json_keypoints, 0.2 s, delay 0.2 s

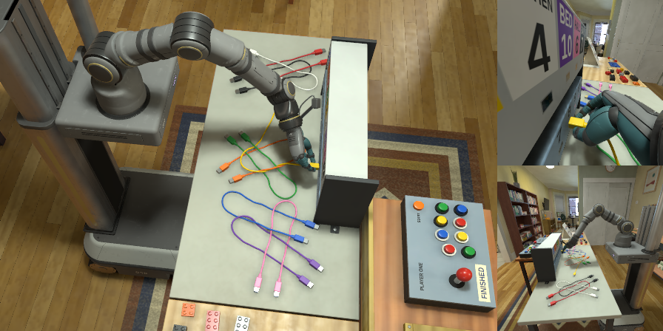R 592 -99 91, 64 -12 -76, -17 -99 1, 2, tips 6 32 102, 13 57 105, 6 37 53. Base. Camera 495 -831 1262, -6 51 -86, 99 12 0
{"arm": {"points": [514.6, -84.8, 182.3, 593.6, -87.9, 91.3, 589.7, -109.9, 91.4], "thumb": [6.0, 32.1, 101.9], "index": [12.5, 56.8, 105.4], "middle": [5.5, 37.3, 53.2]}, "base": [0.0, 0.0, 0.000]}

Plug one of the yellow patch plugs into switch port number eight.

{"arm": {"points": [501.7, -81.1, 193.8, 581.8, -77.0, 102.9, 575.9, -112.2, 103.1], "thumb": [10.0, 20.5, 104.0], "index": [12.6, 62.4, 105.3], "middle": [5.5, 36.9, 58.3]}, "base": [-0.1, 0.0, 0.000]}
